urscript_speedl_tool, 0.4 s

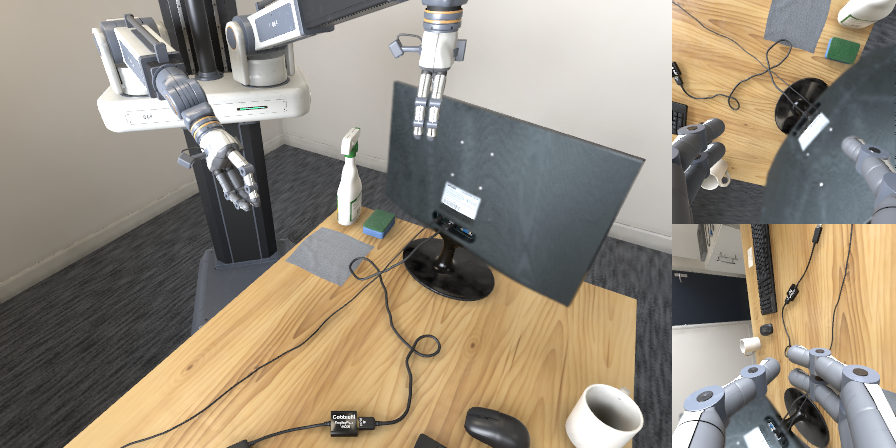R -168 392 620, 54 60 -59, -47 80 37, 6, tips 0 -12 145, 12 11 147, -12 11 147. L 172 261 685, 2 100 0, 34 0 94, 104, tips 0 61 146, 12 -60 147, -12 -61 147. Camera 680, -1 59 81, 100 1 0

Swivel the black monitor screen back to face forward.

speedl(in_tool([0.000, 0.000, 0.000, 0.00, 0.00, 0.00]), a=5) # right
rq_move(243) # right
set_thumb([0.000, 0.000, 0.000]) # right
set_index([0.000, 0.000, 0.000]) # right
set_middle([0.000, 0.000, 0.000]) # right
speedl(in_tool([-0.099, 0.105, -0.061, 0.01, -0.11, 0.61]), a=5) # left
rq_move(96) # left
set_thumb([0.000, -0.019, 0.000]) # left
set_index([0.000, 0.034, 0.000]) # left
set_middle([0.000, 0.033, 0.000]) # left
